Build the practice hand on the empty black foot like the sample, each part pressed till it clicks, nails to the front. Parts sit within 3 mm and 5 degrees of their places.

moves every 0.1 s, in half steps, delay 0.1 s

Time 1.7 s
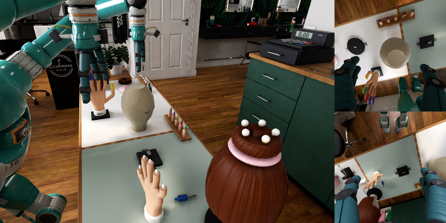C528 R452549373500600501496499600126t500425646i512574647m488574647e428509305 L469558461500600501504501400126t500575645i512426647m488426647e406519496

hold
B500500495
B501501482
B502502466
B503503451
B503503440
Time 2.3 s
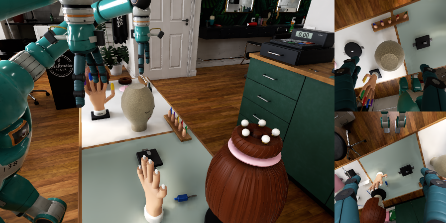C528 R451549364500600501505499600126t500425646i512574647m488574647e421509298 L477558450500600501495501400126t500575645i512426647m488426647e417519490

B503503434
B503503433
B503503437
B503503446
B502502459
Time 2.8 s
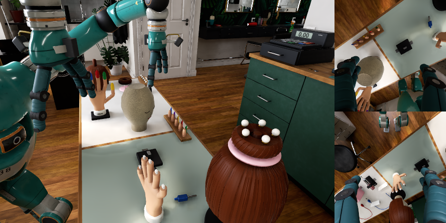C528 R445549340500600501529499596126t500425646i512574647m488574647e400509283 L491558417500600501471501404126t500575645i512426647m488426647e442519471

B501501475
hold
hold
hold
hold
